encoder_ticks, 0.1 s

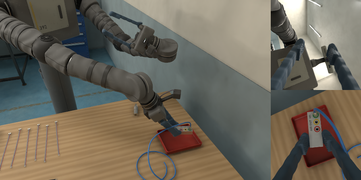R joints 78 -2 -91 20 -92 51 -40, 823 -1 869, 46 39 -80, 65 -76 1, 27. L joints 54 1 -21 56 -88 137 146, 506 -2 1206, -66 -61 44, 17 45 88, 50. Camera 989 -478 1397, -49 65 -59, 79 61 1
2932,2021,1014,2273,1004,2628,1597,27,2667,2062,1811,2683,1050,3602,3714,50

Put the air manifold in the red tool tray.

2926,2052,988,2342,972,2586,1708,0,2667,2062,1811,2683,1050,3601,3714,50
